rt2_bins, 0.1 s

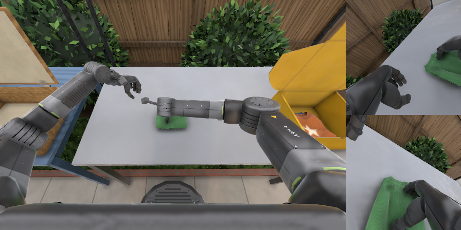R 499 13 27, 2 3 -100, 94 -34 1, 89, tips 15 -5 125, 21 99 125, 4 99 125, -13 99 121, -28 98 106. L 568 197 105, -7 -13 -99, -87 49 0, 29, tips 15 -25 125, 21 -69 125, 4 -69 126, -12 -69 122, -27 -71 109. Base. Head 0 54. Camera 74 2 631, 57 0 -82, 0 -100 0

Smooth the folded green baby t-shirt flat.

0 128 128 127 128 128 128 19 128 128 128 128 128 128 128 128 128 128 128 128 128 128 128 128 128 128 128 128 128 177 128 128 128 128 128 128 128 128 128 128 128 128 128 128 128 128 128 128 128 128
